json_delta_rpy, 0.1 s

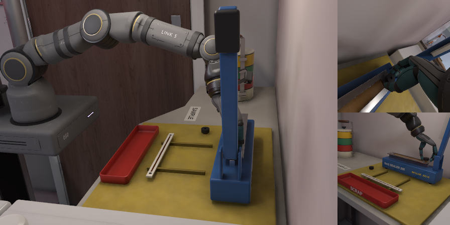R 658 -136 117, 0 0 -100, 34 -94 0, 27, tips 12 20 105, 18 58 105, 3 61 105. Base. Camera 716 -824 491, -26 89 -39, 97 25 -7

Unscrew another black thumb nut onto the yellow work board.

{"arm": {"rotation": {"roll": 0.3, "pitch": 0.0, "yaw": 10.1}, "grip": 0.00, "thumb": {"thumb_x": 3.3, "thumb_y": 20.7, "thumb_z": -11.9}, "index": {"index_x": -0.6, "index_y": -13.8, "index_z": -6.3}, "middle": {"middle_x": 0.3, "middle_y": -7.7, "middle_z": -3.1}}}
